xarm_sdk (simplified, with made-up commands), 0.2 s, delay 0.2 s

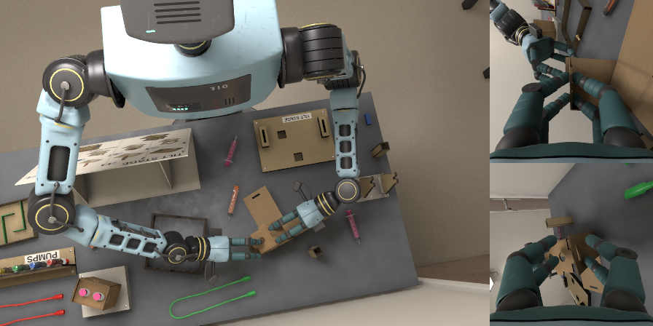R 421 66 879, 12 87 -47, -6 -47 -88, 40, tips 19 -28 131, 19 28 131, -19 29 131, -19 -28 131. L 387 140 898, 35 -86 -38, -15 35 -93, 0, tips 19 6 130, 19 -7 130, -19 -7 130, -19 6 131. Base. Camera 446 44 2101, -21 3 -98, 13 99 0
right.set_servo_cartesian([421.3, 65.8, 879.3, -118.3, -0.3, -7.5])
right.set_gripper_position(303)
right.move_thumb(18.6, -28.0, 130.9)
right.move_index(18.6, 28.0, 131.3)
right.move_middle(-18.6, 28.6, 131.1)
right.move_ring(-18.6, -27.9, 130.9)
left.set_servo_cartesian([386.8, 140.0, 898.4, -112.1, -0.2, -157.7])
left.set_gripper_position(0)
left.move_thumb(18.6, 5.7, 130.3)
left.move_index(18.6, -7.5, 130.4)
left.move_middle(-18.6, -7.4, 130.4)
left.move_ring(-18.6, 5.9, 130.8)
base.move(0.0, 0.0, 0.0)

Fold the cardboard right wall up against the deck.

right.set_servo_cartesian([416.7, 77.2, 884.7, -120.1, -0.3, -7.5])
right.set_gripper_position(306)
right.move_thumb(18.6, -28.0, 130.7)
right.move_index(18.6, 28.0, 131.2)
right.move_middle(-18.6, 27.7, 131.0)
right.move_ring(-18.6, -28.2, 130.8)
left.set_servo_cartesian([387.0, 139.9, 898.2, -112.2, -0.2, -157.7])
left.move_thumb(18.6, -6.4, 124.2)
left.move_index(18.6, 13.5, 118.7)
left.move_middle(-18.6, 11.7, 119.3)
left.move_ring(-18.6, -17.0, 116.9)
base.move(-0.2, 0.0, 0.0)
